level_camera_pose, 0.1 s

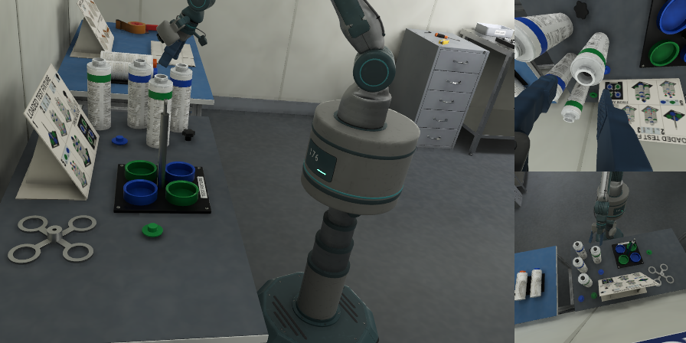R -236 499 1590, -42 90 9, -20 0 -98, 66. Base. Camera 1584, 7 48 88, 99 -15 0
R441625648458590509480500402066 B500500500

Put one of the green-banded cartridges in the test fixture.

R438630651454588511476500403066
